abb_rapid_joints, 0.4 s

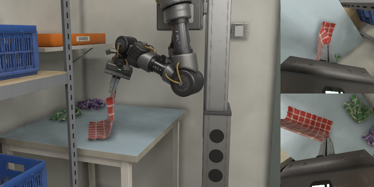R joints 3 9 -40 125 16 -100 156, 398 -90 996, 34 16 -93, 74 -65 16, 2. L joints -15 7 -20 137 -10 -100 -44, 329 162 996, 35 -9 -93, 91 29 31, 2. Torso joints 945. Base. Camera -79 1489 1236, 21 -96 -18, -98 -21 -1
T_ROB_R: MoveAbsJ [2.7,9.1,-39.6,124.8,15.9,-99.9,155.7], vmax, fine, tool0;
T_ROB_R: g_MoveTo 2.2;
T_ROB_L: MoveAbsJ [-15.2,6.5,-19.7,137.5,-9.5,-100.2,-44.1], vmax, fine, tool0;
T_ROB_L: g_MoveTo 1.8;
Set_torso [944.7];
Set_base [0.0,0.0,0.0];

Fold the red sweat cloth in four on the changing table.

T_ROB_R: MoveAbsJ [-2.2,12.0,-41.3,124.4,15.5,-98.9,156.4], vmax, fine, tool0;
T_ROB_R: g_MoveTo 3.0;
T_ROB_L: MoveAbsJ [-20.2,8.0,-22.1,134.7,-12.1,-97.5,-38.9], vmax, fine, tool0;
T_ROB_L: g_MoveTo 2.9;
